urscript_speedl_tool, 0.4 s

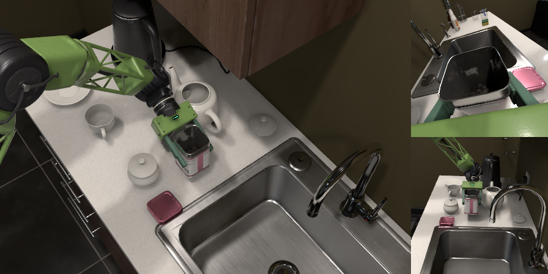R -11 1112 720, 54 38 -75, -81 0 -59, 73. Camera 1225, 1 82 58, 100 -1 0

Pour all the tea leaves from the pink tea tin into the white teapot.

speedl(in_tool([0.099, -0.102, -0.128, -0.25, -0.18, 0.35]), a=5)
rq_move(123)
